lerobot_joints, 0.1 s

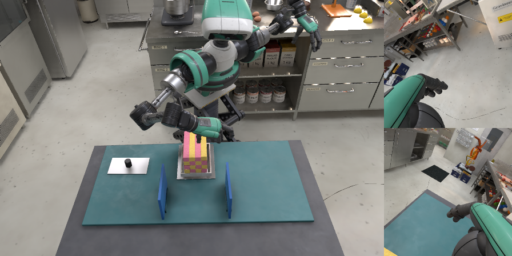R joints 51 75 0 86 118 -100 -34, 452 -409 195, -6 28 -96, 61 77 19, 96, tips 15 -11 123, 24 104 125, 6 104 125, -10 40 66, -21 39 59. L joints 132 95 -64 134 -77 102 -139, 337 312 250, 0 0 -100, -100 0 0, 96, tips 15 12 123, 21 -106 124, 4 -106 125, -13 -107 122, -28 -104 102. Torso joints 165. Base. Camera 1005 -956 933, -58 47 -66, 66 75 -5
{"right_j1.pos": 50.9, "right_j2.pos": 74.8, "right_j3.pos": -0.4, "right_j4.pos": 86.0, "right_j5.pos": 118.5, "right_j6.pos": -99.9, "right_j7.pos": -33.6, "right_grip.pos": 100, "right_thumb_x.pos": 15.3, "right_thumb_y.pos": -10.6, "right_thumb_z.pos": 123.2, "right_index_x.pos": 24.0, "right_index_y.pos": 103.9, "right_index_z.pos": 124.6, "right_middle_x.pos": 6.1, "right_middle_y.pos": 104.4, "right_middle_z.pos": 125.3, "right_ring_x.pos": -9.8, "right_ring_y.pos": 40.4, "right_ring_z.pos": 66.1, "right_little_x.pos": -21.2, "right_little_y.pos": 39.1, "right_little_z.pos": 59.5, "left_j1.pos": 131.7, "left_j2.pos": 94.7, "left_j3.pos": -63.6, "left_j4.pos": 134.0, "left_j5.pos": -76.9, "left_j6.pos": 102.3, "left_j7.pos": -139.0, "left_grip.pos": 100, "left_thumb_x.pos": 15.1, "left_thumb_y.pos": 12.0, "left_thumb_z.pos": 123.1, "left_index_x.pos": 21.1, "left_index_y.pos": -105.7, "left_index_z.pos": 124.2, "left_middle_x.pos": 4.0, "left_middle_y.pos": -106.2, "left_middle_z.pos": 125.3, "left_ring_x.pos": -12.6, "left_ring_y.pos": -106.9, "left_ring_z.pos": 121.5, "left_little_x.pos": -28.2, "left_little_y.pos": -104.4, "left_little_z.pos": 102.2, "t1.pos": 165.5, "forward.pos": 0.0, "left.pos": 0.0, "turn_left.pos": 0.0}

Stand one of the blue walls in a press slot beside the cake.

{"right_j1.pos": 62.3, "right_j2.pos": 74.4, "right_j3.pos": -13.6, "right_j4.pos": 82.9, "right_j5.pos": 118.3, "right_j6.pos": -98.7, "right_j7.pos": -35.8, "right_grip.pos": 100, "right_thumb_x.pos": 15.2, "right_thumb_y.pos": -10.7, "right_thumb_z.pos": 123.2, "right_index_x.pos": 24.0, "right_index_y.pos": 104.7, "right_index_z.pos": 124.5, "right_middle_x.pos": 6.1, "right_middle_y.pos": 104.2, "right_middle_z.pos": 125.3, "right_ring_x.pos": -9.9, "right_ring_y.pos": 40.4, "right_ring_z.pos": 66.2, "right_little_x.pos": -20.9, "right_little_y.pos": 39.1, "right_little_z.pos": 59.5, "left_j1.pos": 131.6, "left_j2.pos": 94.7, "left_j3.pos": -63.7, "left_j4.pos": 134.1, "left_j5.pos": -76.9, "left_j6.pos": 102.2, "left_j7.pos": -139.1, "left_grip.pos": 100, "left_thumb_x.pos": 15.0, "left_thumb_y.pos": 12.0, "left_thumb_z.pos": 123.1, "left_index_x.pos": 21.1, "left_index_y.pos": -105.7, "left_index_z.pos": 124.2, "left_middle_x.pos": 3.9, "left_middle_y.pos": -106.2, "left_middle_z.pos": 125.3, "left_ring_x.pos": -12.6, "left_ring_y.pos": -106.9, "left_ring_z.pos": 121.5, "left_little_x.pos": -28.2, "left_little_y.pos": -104.4, "left_little_z.pos": 102.2, "t1.pos": 165.7, "forward.pos": 0.0, "left.pos": 0.0, "turn_left.pos": 0.0}
